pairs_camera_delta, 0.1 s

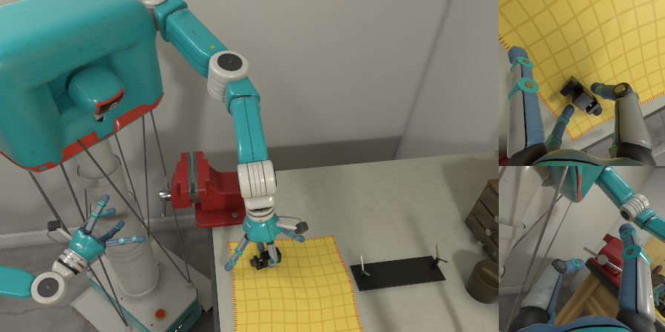R -338 117 940, 49 -73 48, 87 43 -24, 94, tips 0 -3 121, 73 0 123, 0 104 100, -72 0 123. L 38 201 854, 11 82 55, 37 48 -79, 39, tips 0 26 123, 90 0 114, 0 -26 123, -90 0 114. Camera 751, 0 -74 -67

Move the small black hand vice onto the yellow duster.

R: position x=+0 y=+0 z=+0 grip=+1 thumb thumb_x=+0 thumb_y=+0 thumb_z=-1 index index_x=+0 index_y=+0 index_z=+0 middle middle_x=+0 middle_y=+1 middle_z=-2 ring ring_x=+0 ring_y=+0 ring_z=+0 | L: position x=+0 y=-12 z=-10 grip=+1 thumb thumb_x=+0 thumb_y=+0 thumb_z=+0 index index_x=+4 index_y=+0 index_z=-3 middle middle_x=+0 middle_y=+0 middle_z=+0 ring ring_x=-7 ring_y=+0 ring_z=-6
